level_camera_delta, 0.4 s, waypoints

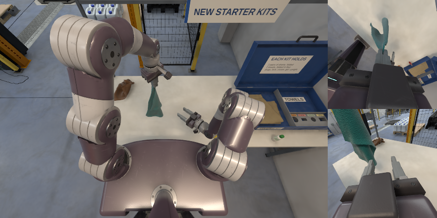R 122 793 393, -69 21 69, 71 1 71, 50. L -48 536 429, 2 100 6, 75 -5 66, 3. Base. Head 0 62. Camera 1829, 0 88 47, 100 0 0

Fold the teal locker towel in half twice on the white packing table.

L502500504500470498497 B500500500
